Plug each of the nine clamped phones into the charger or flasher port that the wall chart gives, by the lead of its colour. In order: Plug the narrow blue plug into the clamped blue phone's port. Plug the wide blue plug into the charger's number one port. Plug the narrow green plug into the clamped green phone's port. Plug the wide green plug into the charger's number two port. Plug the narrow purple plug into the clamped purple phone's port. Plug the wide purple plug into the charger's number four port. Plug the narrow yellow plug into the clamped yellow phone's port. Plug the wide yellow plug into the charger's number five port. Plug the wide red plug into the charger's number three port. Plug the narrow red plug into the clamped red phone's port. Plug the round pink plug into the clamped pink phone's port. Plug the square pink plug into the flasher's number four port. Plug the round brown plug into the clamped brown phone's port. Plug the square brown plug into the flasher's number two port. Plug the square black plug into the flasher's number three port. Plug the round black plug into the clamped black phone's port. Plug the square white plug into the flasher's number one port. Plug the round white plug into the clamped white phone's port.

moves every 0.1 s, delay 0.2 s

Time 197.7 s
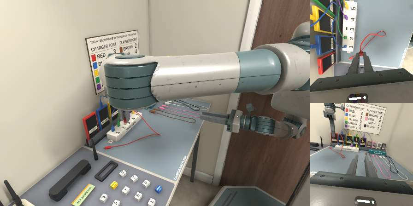C527 R557614437414510550550500587025e683639444 L465608419501600509599501486015e490530333

L499501532522462504500
L496500534521461506500
L494501535521461508500
L492500537520461510500
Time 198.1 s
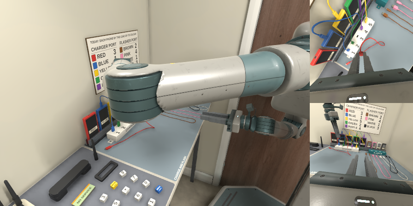C527 R557614437414510550550500587025e683639444 L465609428490595530596501529015e492533327

L490501538519462513500
L489504538517462514500e490517539
L488510538515464515500e489523550
L489520533512468514500
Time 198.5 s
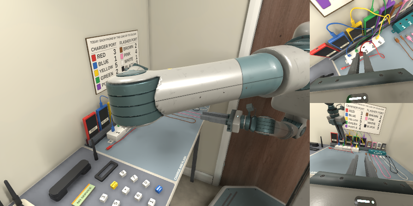C527 R557614437414510550550500587025e683639444 L461610440464585539575501566015e491537329

L491533526509475512500
L494537517506483509500
L497534509503490506500
L499523503
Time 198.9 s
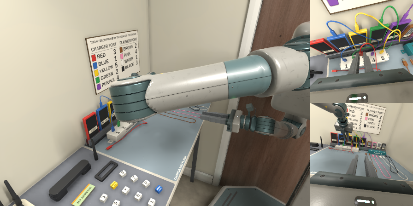C527 R557614437414510550550500587025e683639443 L457617450441573533549500587015e488545344

hold
hold
hold
hold
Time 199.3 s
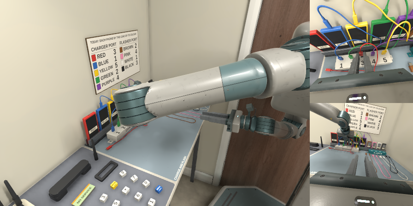C527 R557614437414510550550500587025e683639443 L457625451436570531544500590015e488552350

L501501500
L501502500
L501503501
L501503501
L501504500
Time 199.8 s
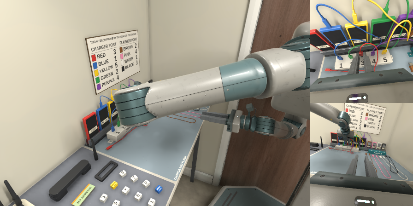C527 R557614437414510550550500587025e683639443 L457626451436570531544500590015e488552351

L501505500
L501506500
L501506500500500499500
L501507500
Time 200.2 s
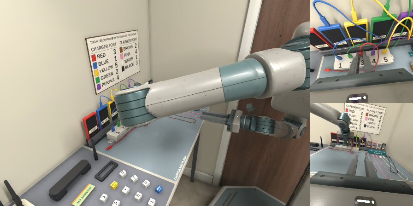C527 R557614437414510550550500587025e683639443 L456628452436571531544500590015e488553351

L501509500
L501511500499500499500e500502504
L501512500499500498500e500501504
L501511500499500496500
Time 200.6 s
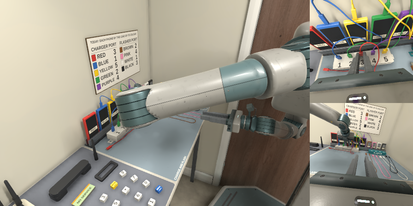C527 R557614437414510550550500587025e683639443 L457629452436570531543500590015e489554351

hold
L501507500499500498500
L501506500499500501500
L501504500
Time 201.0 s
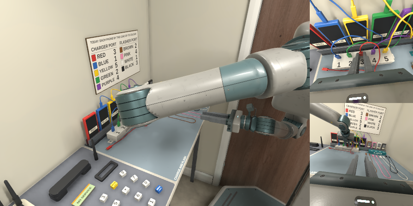C527 R557614437414510550550500587025e683639444 L456630452437571531543499590015e488554352

L501502500
L501502500500501499500
hold
hold
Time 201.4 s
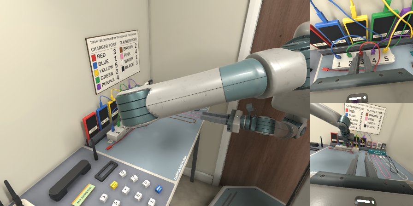C527 R557614437414510550550500587025e683639444 L457630452436570530543500590015e489554352

hold
L501499500
L501497500500500500500
hold
hold
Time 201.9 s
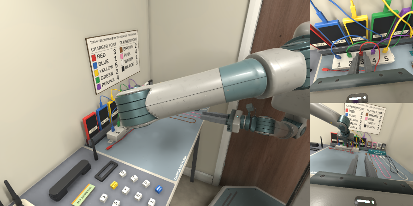C527 R557614437414510550550500587025e683639444 L457630452436570531544500590015e489554351

hold
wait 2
L501497500500500501512
hold
hold
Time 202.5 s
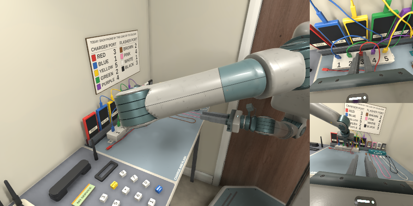C527 R557614437414510550550500587025e683639443 L457630452436571531544500590015e489554351

hold
L503498499
L506496498
L511490495
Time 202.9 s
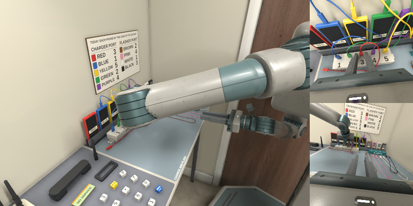C527 R557614437414510550550500587025e683639444 L456629452436570531544500590027e489554351

L517484492
L522478490
L523473489
L519468489499502498500e498481486
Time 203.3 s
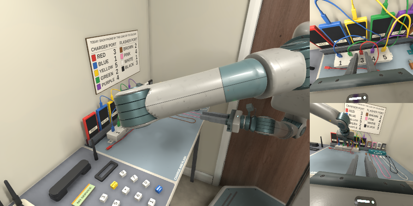C527 R557614437414510550550500587025e683639444 L460626450436570531544500590027e489553350

L512462489498506496500
L503463486496512493500
L498473482493520490500
L493483478490526487500
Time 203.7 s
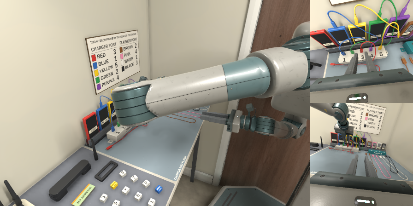C527 R557614437414510550550500587025e683639444 L465617447438572533547500588027e488549346

L490491475488530486500e508470459
L488494475487532486500e507473469
L487495474485533487500e504476482
L487495475484534488500
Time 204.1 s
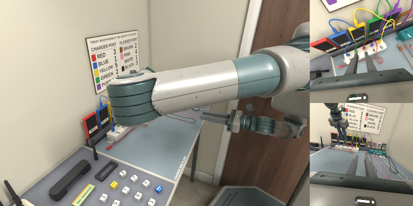C527 R557614437414510550550500587025e683639444 L463612439459583538569501572027e490539332

L486495474482536489500
L486495473480537491500
L486495473479538493500
L486495473478538495500
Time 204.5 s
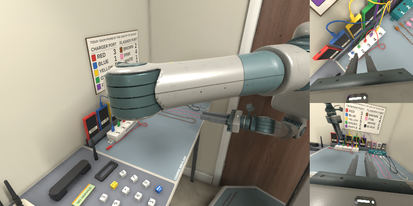C527 R557614437414510550550500587025e683639444 L458611431484593532591501542027e491532328

L486496473477538497500
L485496473476538500500
L485498473476538503500
L485502473477538505500e495491530
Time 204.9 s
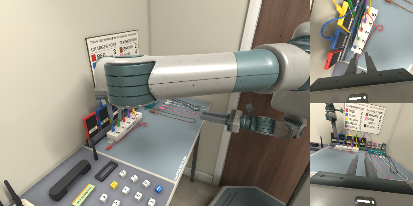C527 R557614437414510550550500587025e683639444 L453610422499599513600500501027e489530336

L485513475478536507500e496498525
L486523477481533508500e497501520
L489535482485527508500e497511516
L492542487489520506500
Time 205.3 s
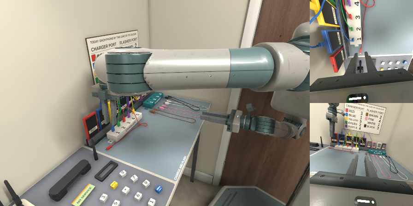C527 R557614437414510550550500587025e683639443 L448612414495599489592500461027e487528345

L496537492493512504500
L499528496
L501515499
hold
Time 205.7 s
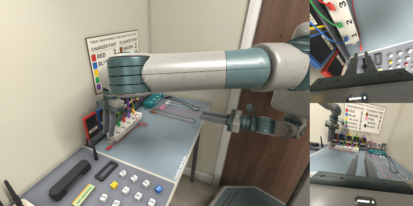C527 R557614437414510550550500587025e683639443 L445624410486597479582499442027e486532349

L501501500
hold
hold
hold
L501502499497501503497
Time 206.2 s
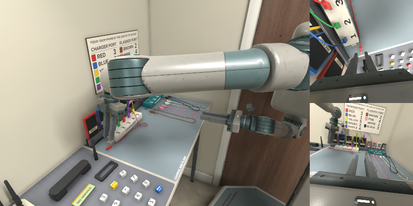C527 R557614437414510550550500587025e683639443 L445627410485597479581500441027e486533350

L500506499493501506500
L500514498486502511500
L499519498482503515500
L499521498482503514500
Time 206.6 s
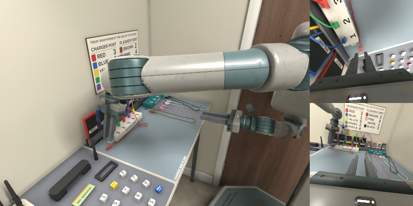C527 R557614437414510550550500587025e683639444 L444628409482595475581500441024e486534351

L499519498487502511500
L500517499492501507500
L501516498
L501512500
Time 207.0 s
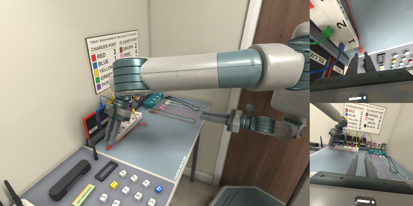C527 R557614437414510550550500587025e683639443 L444635409469586459579500439024e486537363

L501508500
L501504500
hold
hold
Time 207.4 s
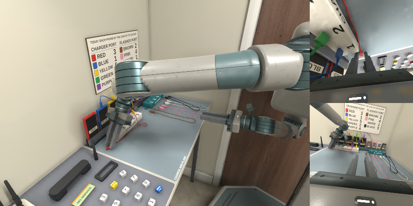C527 R557614437414510550550500587025e683639443 L444640409467584457579500439024e486540366

hold
L501499500500500500476
hold
hold
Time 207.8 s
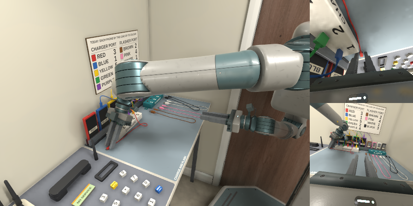C527 R557614437414510550550500587025e683639443 L444640409467584457579500439023e486541366

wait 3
L501498500
L501494500
L501489500
L501478500
L502469500
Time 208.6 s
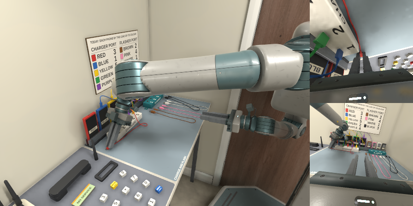C527 R557614437414510550550500587025e683639443 L444640409467584457579500439011e486541366

L502459500e499477491
L502453500
L501445500
L501439499
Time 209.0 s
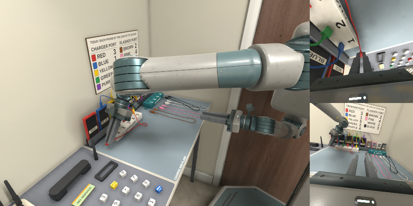C527 R557614437414510550550500587025e683639443 L444632409466584458579500438011e486537364

L501433500
L502429500500499500500
L501428500500496499500
L500429500501491499500
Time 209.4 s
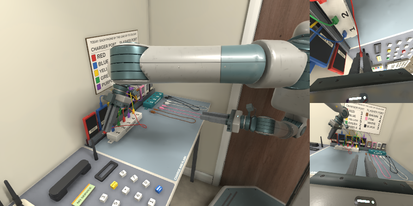C527 R557614437414510550550500587025e683638444 L443614409466584458579501438011e486527360

L499439501502484498500e503475508
L498451501503478497500e503480513
L497468502505474497500e502488516
L497482501507471497500
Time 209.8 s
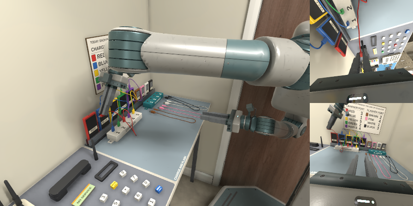C527 R557614437414510550550500587025e683638444 L443592409471585457583501445011e486518358

L498492501509470497500
L500497500511470498500
L502499500514470498500
L503500500517469500500
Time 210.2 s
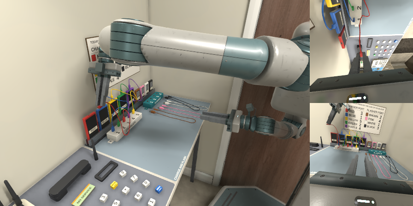C527 R557614437414510550550500587025e683639443 L442584409487589456596500472011e487516362

L504501499520469501500
L504501500523469502500
L500502502526470504500
L494501506528470507500
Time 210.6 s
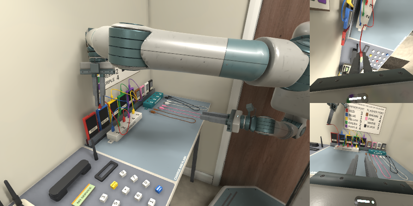C527 R557614437414510550550500587025e683639443 L442585409501595470600501506011e487517357

L487501510531470511500
L481501513532469515500
L478502514533469519500
L478502515534470522500
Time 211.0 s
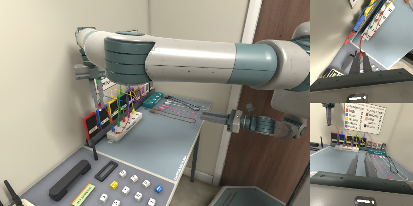C527 R557614437414510550550500587025e683639443 L440586411499600499592501539011e488521340

L480502514532472526500
L482501513530473528500e518515455
L485501513527476528500
L488501512523478528500
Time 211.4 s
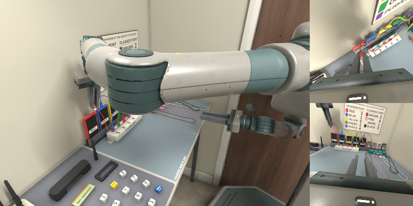C527 R557614437414510550550500587025e683639444 L433587415472592528573502568011e494527322

L490502512520481526500
L491505510515485522500
L492509509511489517500
L493514507
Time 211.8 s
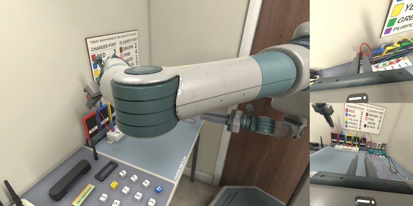C527 R557614437414510550550500587025e683639444 L427588418438569537552501585011e497531314

L494516505
L495514503502499502500
L498511502
hold
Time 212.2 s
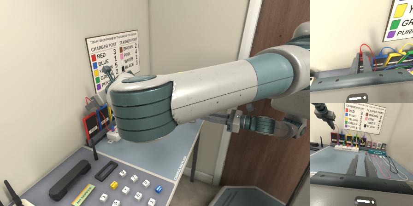C527 R557614437414510550550500587025e683639444 L424592420425556536544500590011e496535316

hold
L501499500
hold
hold
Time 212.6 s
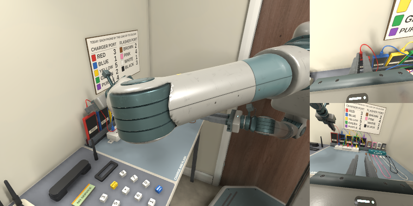C527 R557614437414510550550500587025e683639444 L424596421425555537544500590011e496536317

L501500500
L501501500499500501500
L501502500
L501502500
L501503500
L501504500
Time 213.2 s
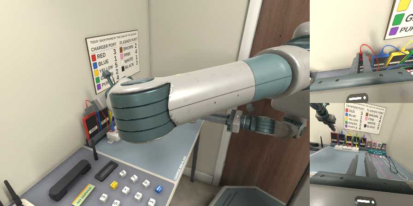C527 R557614437414510550550500587025e683639444 L423596421425555537544500590011e496537317

L501507500
L501509500500500499500
L501511500
L501513500499500498500
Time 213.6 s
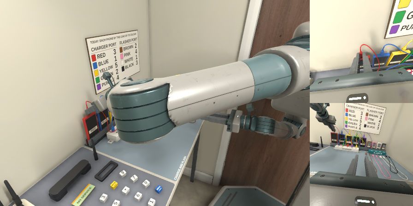C527 R557614437414510550550500587025e683639444 L423598421424554536544501590011e496537318

L501513500499500497500
L500511500498500496500
L501508500499500498500
L501508500499500500500
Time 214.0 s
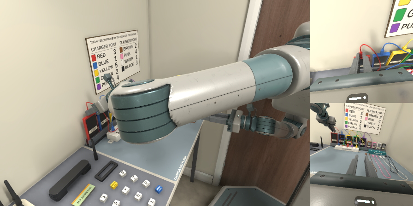C527 R557614437414510550550500587025e683639444 L423600421424554537544500590011e495538318

L501505500
L501502500
hold
hold
